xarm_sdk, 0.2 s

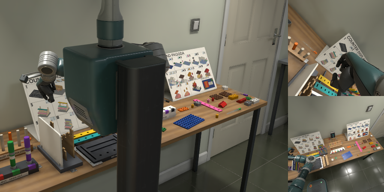R 546 -15 224, -5 -24 -97, 100 0 -5, 10, tips 17 29 106, 18 65 107, 7 43 75, -10 40 66, -22 39 60. Base. Camera -720 510 785, 72 -59 -37, -63 -78 4
arm.set_servo_cartesian([545.7, -15.2, 224.1, -177.0, 14.0, 90.5])
arm.set_gripper_position(89)
arm.move_thumb(17.4, 28.9, 106.0)
arm.move_index(18.0, 64.8, 107.2)
arm.move_middle(6.6, 43.2, 74.6)
arm.move_ring(-9.8, 40.2, 66.2)
arm.move_little(-21.7, 39.1, 59.8)
base.move(0.0, 0.0, 0.0)

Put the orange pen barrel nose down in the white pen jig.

arm.set_servo_cartesian([545.7, -16.1, 224.1, -177.0, 13.9, 90.5])
arm.set_gripper_position(92)
arm.move_thumb(17.4, 28.1, 105.9)
arm.move_index(17.7, 64.6, 107.2)
arm.move_middle(6.6, 43.2, 74.7)
arm.move_little(-21.5, 39.2, 59.9)
base.move(0.0, 5.5, 0.0)
